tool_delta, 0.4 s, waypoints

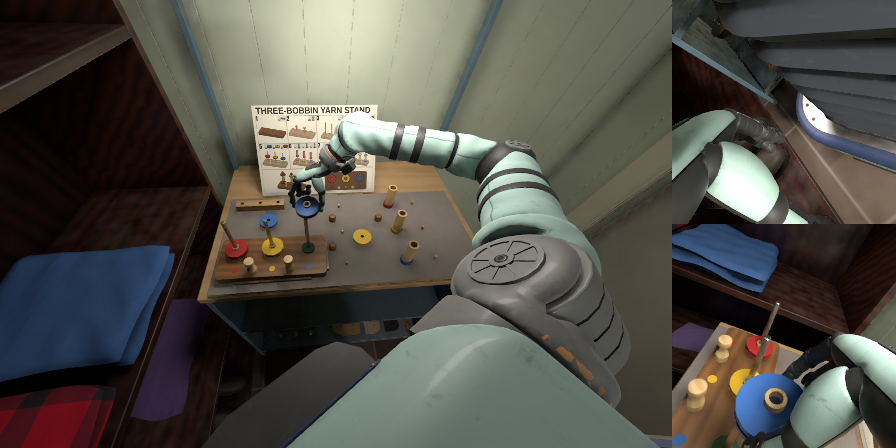R -59 415 394, -6 93 -37, -99 0 17, 37, tips 13 4 105, 13 69 105, 6 38 53. L -211 967 -209, 4 96 -28, 13 -28 -95, 81, tips 13 10 103, 18 -89 104, 3 -90 105. Base. Head -36 48. Camera 1433, 3 78 63, 100 -4 0

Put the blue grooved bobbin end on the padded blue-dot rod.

R516501515500500500485t500512500i501489499m500500500 L500500500t500500500 B500500500
